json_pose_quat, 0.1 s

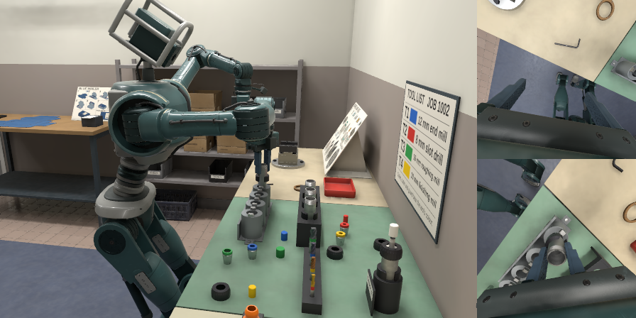R 397 -38 134, 0 0 -100, 73 69 0, 32. L 341 239 231, 0 0 -100, 0 -100 0, 110. Base. Camera 286 -1251 512, 2 96 -27, 100 -3 0
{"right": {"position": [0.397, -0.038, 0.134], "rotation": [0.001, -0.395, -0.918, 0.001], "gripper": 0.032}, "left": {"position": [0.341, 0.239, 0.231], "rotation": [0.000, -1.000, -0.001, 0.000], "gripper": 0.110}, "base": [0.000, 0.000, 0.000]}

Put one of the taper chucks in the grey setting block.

{"right": {"position": [0.396, -0.038, 0.119], "rotation": [0.001, -0.395, -0.919, 0.001], "gripper": 0.000}}
